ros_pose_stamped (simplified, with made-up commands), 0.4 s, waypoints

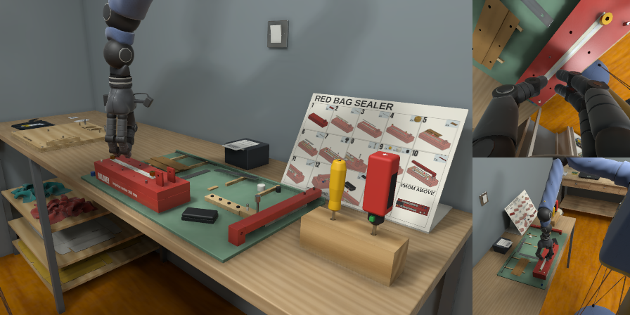R 549 70 124, -1 8 -100, -65 -75 -6, 13, tips 0 -18 177, 15 18 179, -15 17 178. Camera 260 -917 406, 54 79 -30, 82 -57 0
pose: {position: {x: 0.5494, y: 0.0700, z: 0.1236}, orientation: {x: -0.936, y: 0.349, z: 0.018, w: 0.037}}
gripper: {position: 0.0134}
thumb: {thumb_x: 0.0000, thumb_y: -0.0184, thumb_z: 0.1766}
index: {index_x: 0.0152, index_y: 0.0177, index_z: 0.1786}
middle: {middle_x: -0.0152, middle_y: 0.0174, middle_z: 0.1784}

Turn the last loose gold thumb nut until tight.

pose: {position: {x: 0.5570, y: 0.0187, z: 0.1275}, orientation: {x: -1.000, y: -0.015, z: 0.003, w: 0.025}}
gripper: {position: 0.0143}
thumb: {thumb_x: 0.0000, thumb_y: -0.0187, thumb_z: 0.1767}
index: {index_x: 0.0152, index_y: 0.0175, index_z: 0.1786}
middle: {middle_x: -0.0152, middle_y: 0.0175, middle_z: 0.1788}
